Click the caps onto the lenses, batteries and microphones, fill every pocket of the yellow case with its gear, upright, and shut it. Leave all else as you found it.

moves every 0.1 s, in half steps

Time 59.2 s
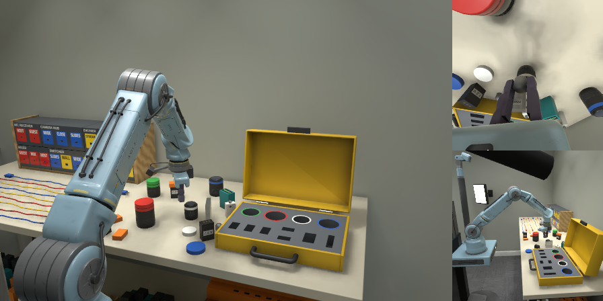C515 R462615529499600501473499596021e455523459

R611474510500488500500e561518494
R612476509500490500500e562524495
R612482509500490500500
R601494508500490500500
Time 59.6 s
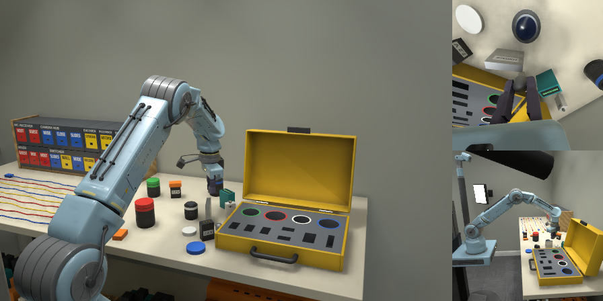C515 R487610531499600501465499594021e467528458

R585510507499492498500
R553522504499494498500
R525530502
R507522501502498499500
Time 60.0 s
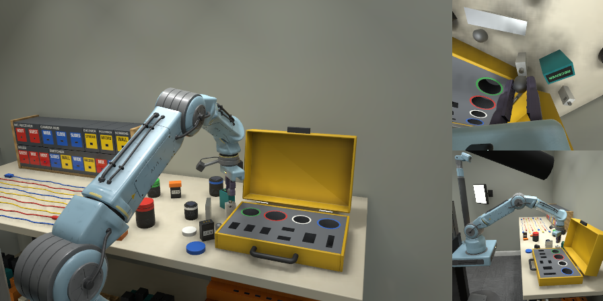C515 R499613532499600500461500592021e474535460

hold
hold
hold
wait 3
R499502498
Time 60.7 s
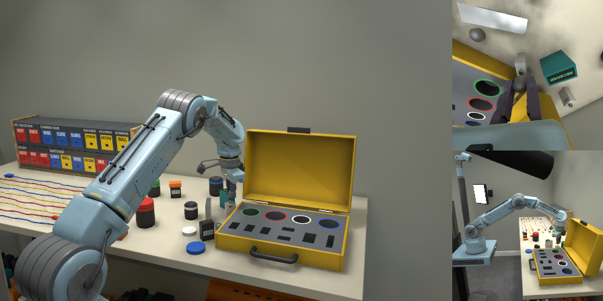C515 R499615532500600501460499592021e474535460

R497506499
R496508500
R495510498
R496512497
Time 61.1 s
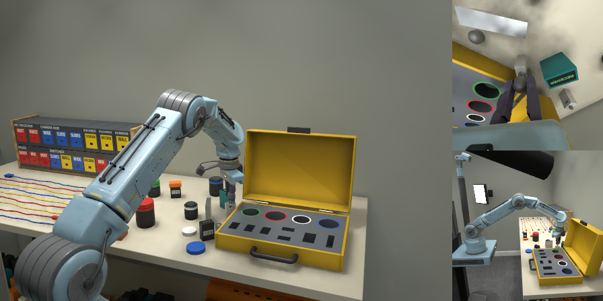C515 R499617531500600501460499592021e474535460

R496512497
R497510499
R500510500
R500512500
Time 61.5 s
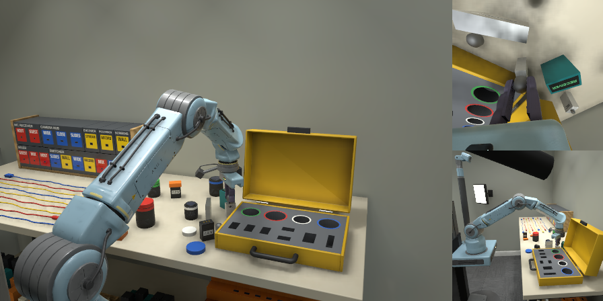C515 R498619531500600501460499592021e474536460

R500512500
R500508500
hold
hold
R500512500
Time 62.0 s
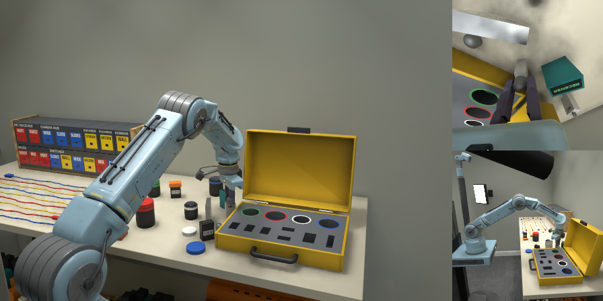C515 R498620531500600501460499592021e474536461

R500522500
R500530500
R499536498
R499532498
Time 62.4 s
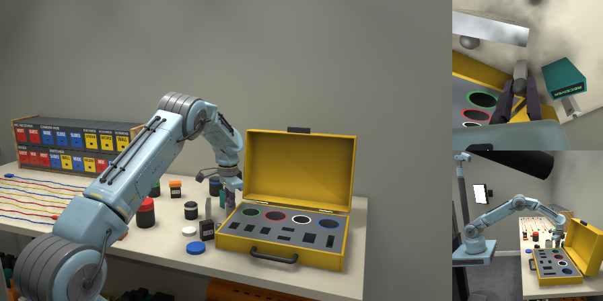C515 R498622531501600501460499592021e474537461

hold
hold
hold
R500514500
R500508500
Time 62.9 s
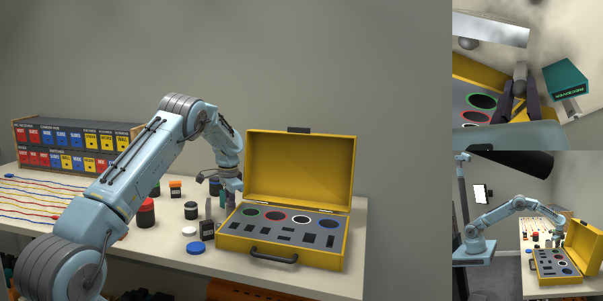C515 R498623531500600501460499592021e474538461

R500502500
R500498500501500502511
R500496500
hold
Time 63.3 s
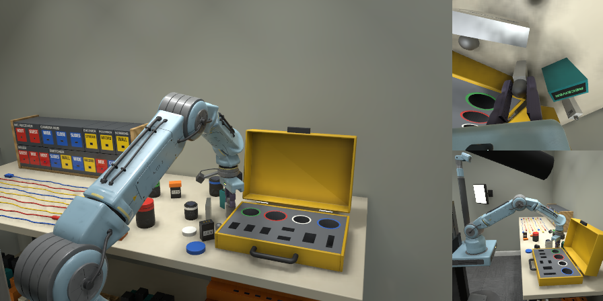C515 R498622531499600501460499592029e474537461

hold
hold
R498498501
R497494504
R497478504
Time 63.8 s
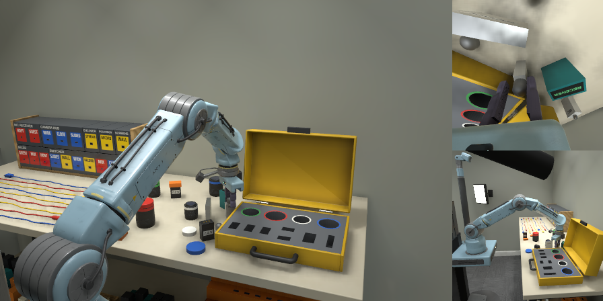C515 R498622532499600501460499592032e474537461

R499458503
R496438500
R487432495500500500507
R462446485
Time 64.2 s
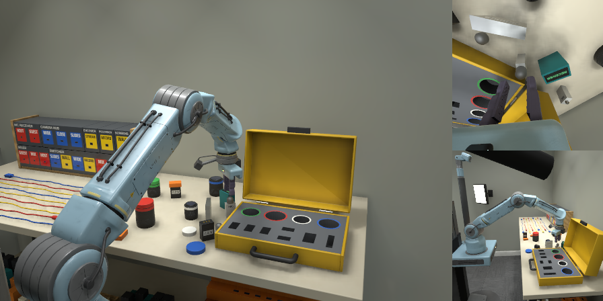C515 R497610531500600501460499592033e472531458

R435474475498500501514
R415504469e467454476
R407528462500500500510e467460480
R412546453e467466482
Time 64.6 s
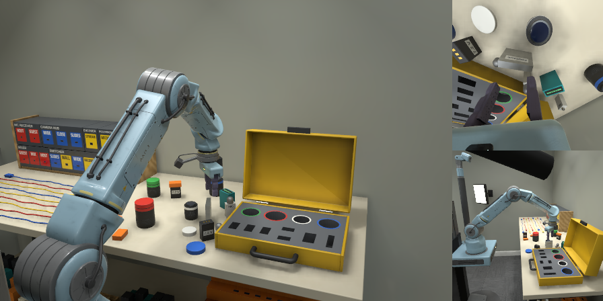C515 R480609525500600501460499592053e464522454

R422554446e472474487
R443560440e482482491
R461558441
R481546454
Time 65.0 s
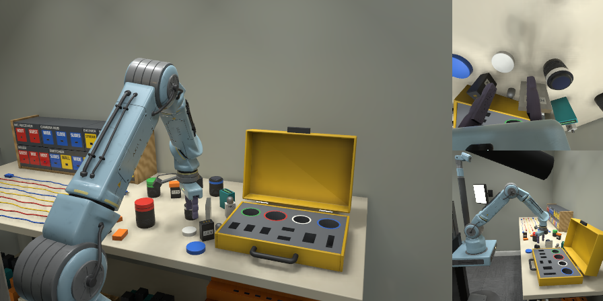C515 R467622512500600501460499592055e460517451

R491534467
R499518483
hold
R500500500
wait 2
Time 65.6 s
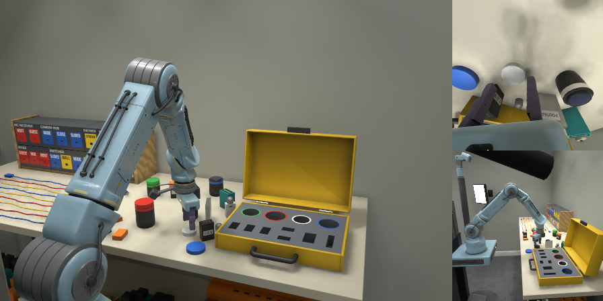C515 R466626508499600501460499592055e460517451

hold
hold
R500514500
R500530500
R501534497
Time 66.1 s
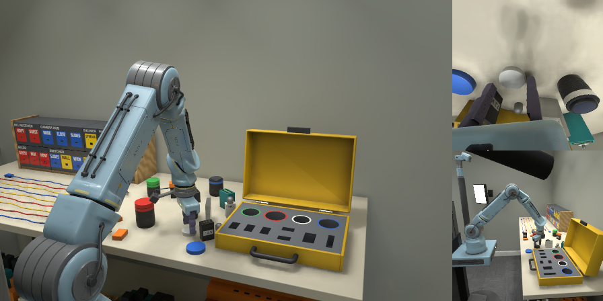C515 R466630508499600501460499592055e460519453

R502526495
R502514495
hold
hold
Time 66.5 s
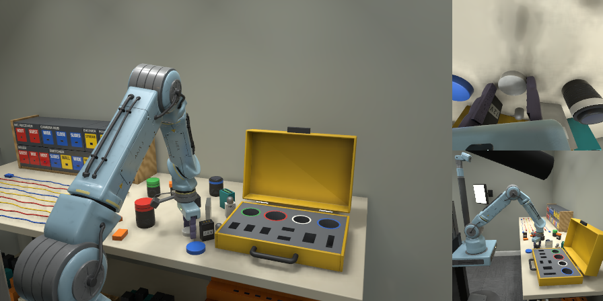C515 R466633507499600501460499592055e461520454

R500500500499500498460
R500500500499500498460
R498500501500500500460
R500500500500500500460
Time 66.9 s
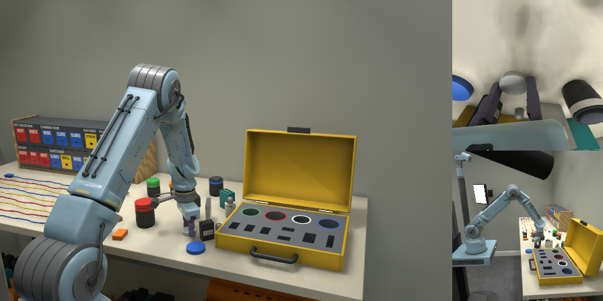C515 R466633507500600501460499592043e460520454

R500500500500500500490
R500500500500500500490
R500500500500500500490
hold
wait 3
